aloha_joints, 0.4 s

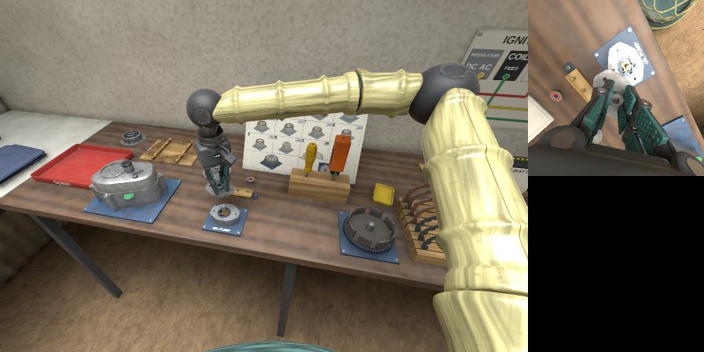R joints 106 24 81 108 103 83 -119, 641 70 112, 0 0 -100, -37 93 0, 18. Torso joints 534. Base. Camera 135 -8 571, 75 -8 -66, -11 -99 0
[1.854, 0.419, 1.411, 1.892, 1.803, 1.448, -2.081, 0.16, 0.534, 0.000, 0.000, 0.000]

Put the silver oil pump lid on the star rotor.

[1.850, 0.402, 1.408, 1.877, 1.800, 1.444, -2.079, 0.08, 0.534, 0.000, 0.000, 0.000]
